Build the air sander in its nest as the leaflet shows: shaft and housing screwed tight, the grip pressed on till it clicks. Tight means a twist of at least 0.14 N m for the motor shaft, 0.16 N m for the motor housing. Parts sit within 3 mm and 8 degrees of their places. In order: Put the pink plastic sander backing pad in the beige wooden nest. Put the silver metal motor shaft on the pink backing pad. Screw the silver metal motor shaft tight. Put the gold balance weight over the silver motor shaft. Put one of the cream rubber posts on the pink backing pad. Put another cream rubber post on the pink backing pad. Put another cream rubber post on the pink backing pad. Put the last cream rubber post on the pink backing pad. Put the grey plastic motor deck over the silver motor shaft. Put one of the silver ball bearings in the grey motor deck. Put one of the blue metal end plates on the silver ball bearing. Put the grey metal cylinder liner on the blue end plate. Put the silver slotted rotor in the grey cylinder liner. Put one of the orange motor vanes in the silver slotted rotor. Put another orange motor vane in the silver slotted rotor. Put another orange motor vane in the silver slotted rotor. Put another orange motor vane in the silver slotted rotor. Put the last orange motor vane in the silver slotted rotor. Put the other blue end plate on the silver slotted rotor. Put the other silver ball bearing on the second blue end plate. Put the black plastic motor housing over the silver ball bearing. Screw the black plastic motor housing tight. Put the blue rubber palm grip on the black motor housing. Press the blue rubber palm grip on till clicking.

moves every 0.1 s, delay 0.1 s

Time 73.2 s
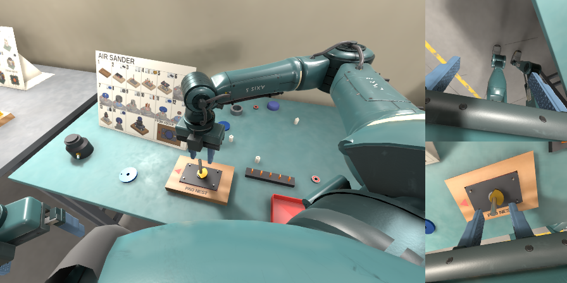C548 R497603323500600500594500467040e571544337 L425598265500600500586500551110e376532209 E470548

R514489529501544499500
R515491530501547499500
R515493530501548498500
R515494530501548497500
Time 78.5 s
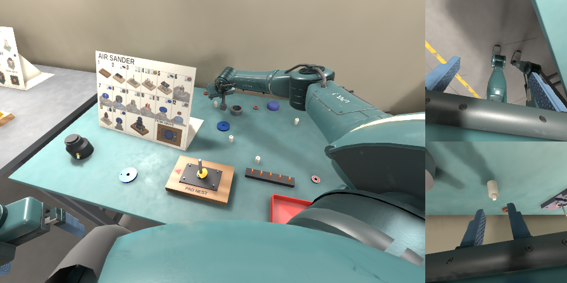C548 R506622428480577561405500469035e559556337 L425598265500600500586500551110e376532209 E470548

R500521497
R501516499
R500509500
hold
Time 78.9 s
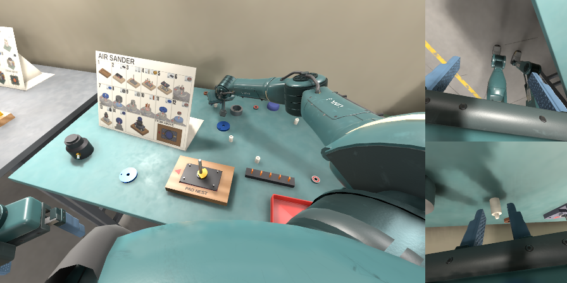C548 R506629427481577561405500469035e558560336 L425598265500600500586500551110e376532209 E470548

hold
R500500500500500500464
hold
hold
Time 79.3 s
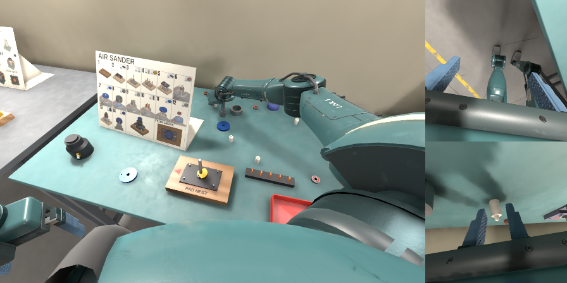C548 R506630427480577561405500469027e557560336 L425598265500600500586500551110e376532209 E470548

hold
hold
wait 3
R500493500
R501485498
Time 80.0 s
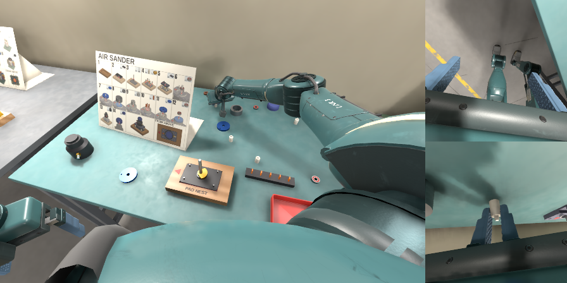C548 R506630427480577561405500469015e557560336 L425598265500600500586500551110e376532209 E470548

R504481490500496500500
R506483479500492500500
R510486464500486500500
R512487453500482501500
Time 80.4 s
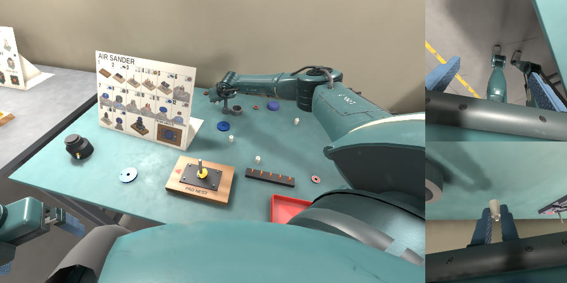C548 R508623423478577560407501464015e566556336 L425598265500600500586500551110e376532209 E470548

R513488446500479501500
R511490444499478500500e550485478
R508492443499477500500e541485479
R506493442499477500500
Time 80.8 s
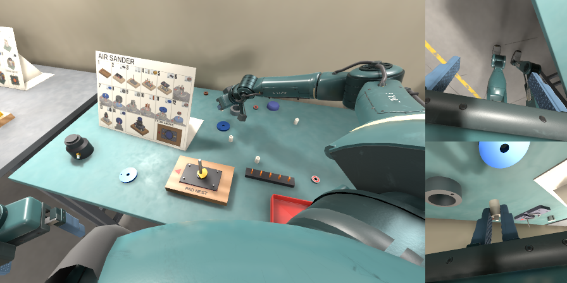C548 R513619403462576552420501440015e588550329 L425598265500600500586500551110e376532209 E470548

R504494441500477501500
R502494442500477500500
R499495442499477500500
R497496442499477500500
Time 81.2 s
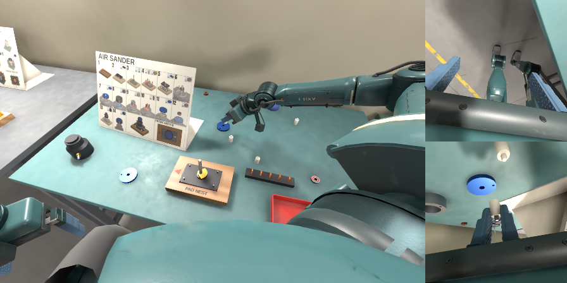C548 R515616379447576537443501418015e603546320 L425599265500600500586500551110e376532209 E470548

R495497441499477500500
R493497441500477500500
R490498442500477500500
R488500443499477500500
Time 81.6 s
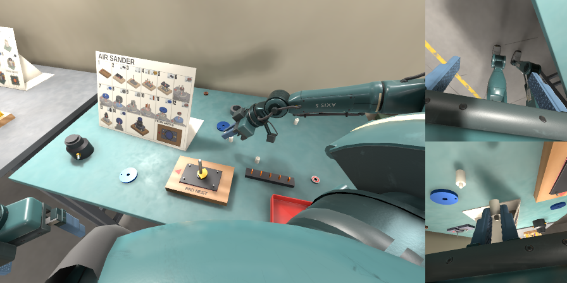C548 R514614355439577518472501404015e610544313 L425599265500600500586500551110e376532209 E470548

R487501446499478500500
R487503450500480500500
R488505461500485501500
R491507473499489501500
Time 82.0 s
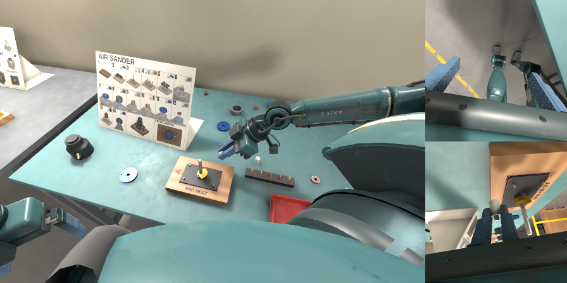C548 R509615333436577499502500400015e611545311 L425599265500600500586500551110e376532209 E470548

R495506487
hold
R500500500
hold
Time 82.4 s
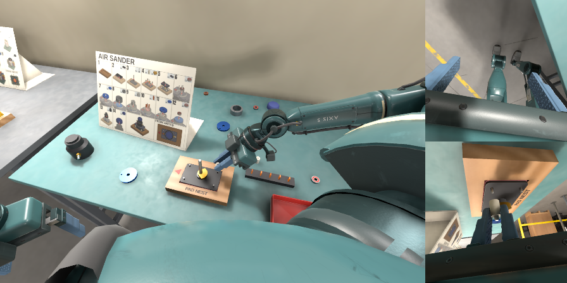C548 R507617325436576492512500401015e609546313 L425599265500600500586500551110e376532209 E470548

R500500500
R500505501
R501510501
R501512500
R500510500
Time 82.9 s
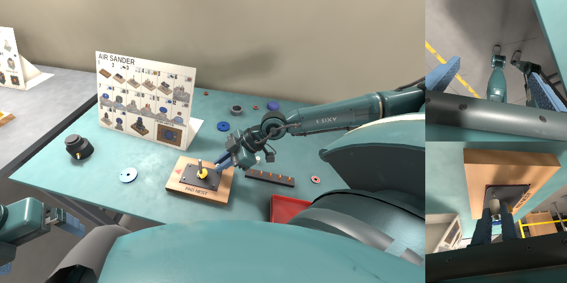C548 R507620326436576492512500401015e609546313 L425599265500600500586500551110e376532209 E470548

hold
R500502500
hold
hold
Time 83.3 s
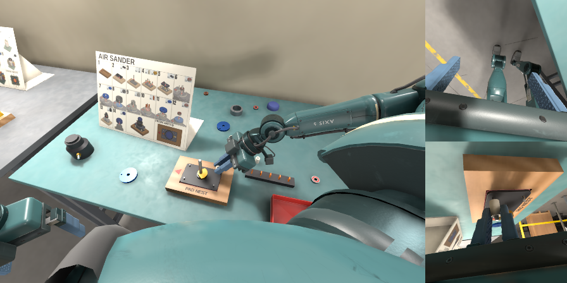C548 R507622325436576492512500401015e608547314 L425599265500600500586500551110e376532209 E470548

R500502500
R500504500
hold
hold
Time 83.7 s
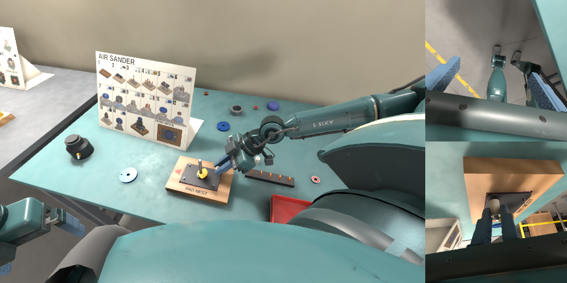C548 R507623325436576492512500401015e608547314 L425599265500600500586500551110e376532209 E470548

hold
R500500500500500500511
hold
hold
hold
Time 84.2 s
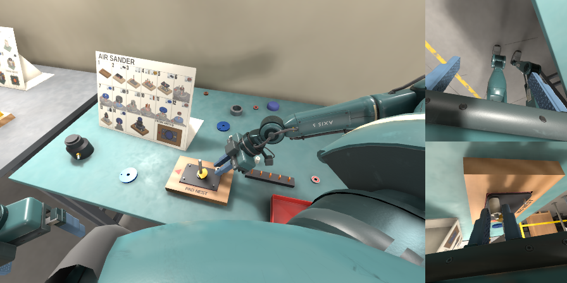C548 R507623325436576492512500401024e608548314 L425599265500600500586500551110e376532209 E470548

R500495500
R500487500
R501481504501500497508
R504481510501501493500
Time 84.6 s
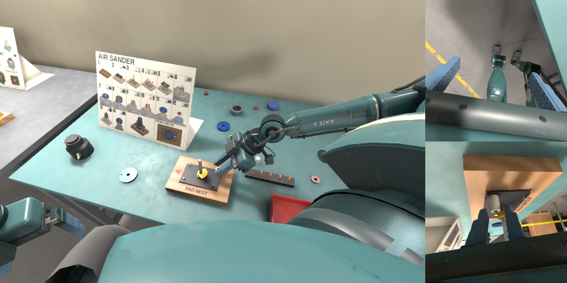C548 R507620325436576492512500401026e609547314 L425599265500600500586500551110e376532209 E470548

R506485519501502487500e495492508
R510492528501504481500
R512498536502505477500
R515503541502506475500
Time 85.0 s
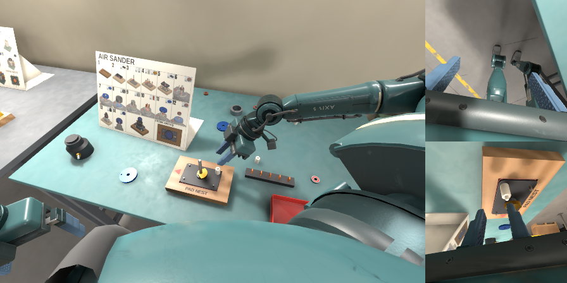C548 R509614333450586495509500400034e606544316 L425599265500600500586500551110e376532209 E470548

R516506545501506475500
R518510549500507476500
R518513549500507479500
R518515547500506483500
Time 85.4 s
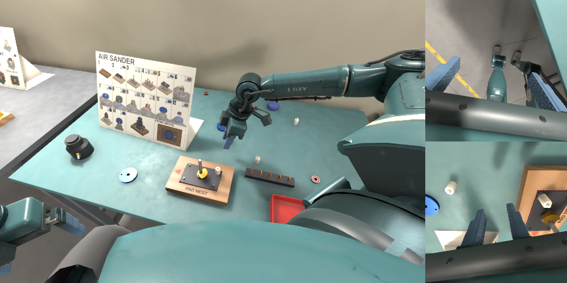C548 R515615348478598499501500400034e595544326 L425598265500600500586500551110e376532209 E470548

R516516539500505489500e475501514
R511516527500504494500
R506512516
hold
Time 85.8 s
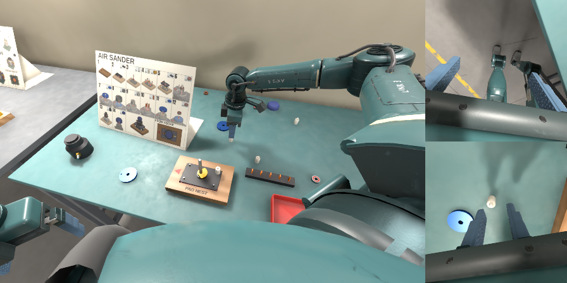C548 R522621367499600500492500400034e585544331 L425598265500600500586500551110e376532208 E470548

hold
R500500500
hold
R500505499
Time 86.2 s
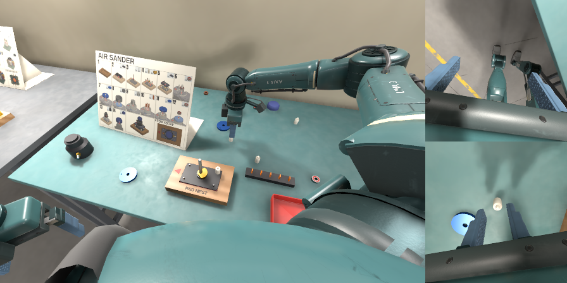C548 R522623369500600500492500400034e584544332 L425598265500600500586500551110e376532209 E470548

R499514498
R499520498
R499519499
R499513499
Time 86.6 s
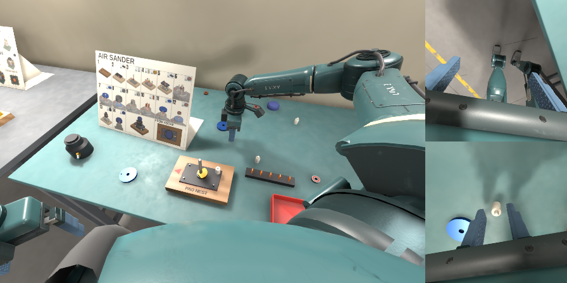C548 R522628368500600500492500400034e583546332 L425598265500600500586500551110e376532209 E470548

R500506499
hold
hold
R500500500500500500466
hold
